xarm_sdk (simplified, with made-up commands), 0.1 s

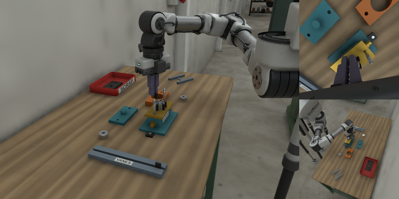R 599 -22 989, 0 0 -100, -49 -87 0, 4. Base. Camera 321 667 1316, 35 -83 -43, -92 -38 -2
arm.set_servo_cartesian([598.5, -22.5, 989.3, -179.8, 0.0, -29.2])
arm.set_gripper_position(29)
base.move(0.0, 0.0, 0.0)

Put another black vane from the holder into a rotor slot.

arm.set_servo_cartesian([597.8, -23.2, 983.3, -179.8, 0.0, -29.2])
arm.set_gripper_position(0)
base.move(-0.1, 0.0, 0.0)
